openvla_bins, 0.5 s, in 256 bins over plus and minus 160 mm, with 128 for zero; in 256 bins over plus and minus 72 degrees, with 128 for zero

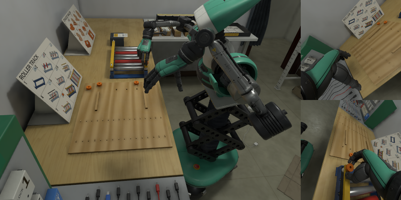R -26 -241 1276, -4 79 62, -28 58 -76, 31, tips 15 25 124, 24 70 125, 6 70 125, -10 40 64, -22 39 58. L 49 -44 718, -4 79 62, 100 6 -2, 96, tips 15 12 123, 21 -106 124, 4 -106 125, -13 -107 122, -28 -104 102. Base. Camera 710, 4 -78 -62

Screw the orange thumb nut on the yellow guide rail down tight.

119 131 121 128 128 128 54 128 128 128 128 128 128 128 128 128 128 128 129 128 128 130 128 128 128 128 128 128 255 128 128 128 128 128 128 128 128 128 128 128 128 128 128 128 128 128 128
